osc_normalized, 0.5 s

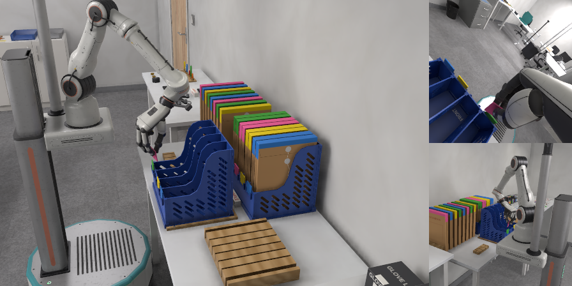R 325 -326 213, 1 8 -100, -97 -26 -3, 0, tips 21 56 176, 33 76 177, 8 76 178, -14 60 80, -31 60 72. Base. Camera 111 -1868 958, 27 87 -42, 96 -30 0

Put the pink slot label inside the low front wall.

[-0.106, -0.305, -0.183, 0.035, 0.023, -0.334, 1.00, 0.000, 0.000, 0.000, 0.000, 0.000, 0.000, 0.000, 0.000, 0.000, 0.000, 0.000, 0.000, 0.000, 0.000, 0.000, 0.000, 0.000, 0.000]
